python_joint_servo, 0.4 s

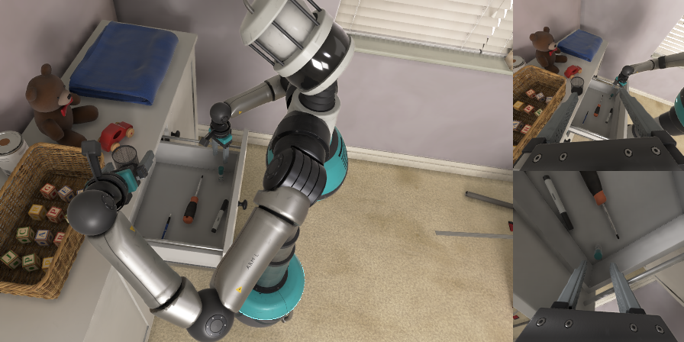R joints 10 48 -44 108 -139 82 -16, 275 -223 160, -1 -2 -100, 86 -51 0, 43. L joints 27 59 4 113 -65 87 -17, 366 185 586, 22 -82 -52, -86 -41 29, 80. Torso joints 364. Camera 58 597 1199, 5 -61 -79, -97 -22 10
right.servo_j([0.166, 0.843, -0.766, 1.893, -2.433, 1.429, -0.284])
right.gripper.move(0.043)
left.servo_j([0.473, 1.031, 0.075, 1.970, -1.129, 1.513, -0.296])
left.gripper.move(0.080)
torso.move(0.364)

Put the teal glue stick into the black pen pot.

right.servo_j([0.150, 0.807, -0.799, 1.790, -2.475, 1.344, -0.325])
right.gripper.move(0.040)
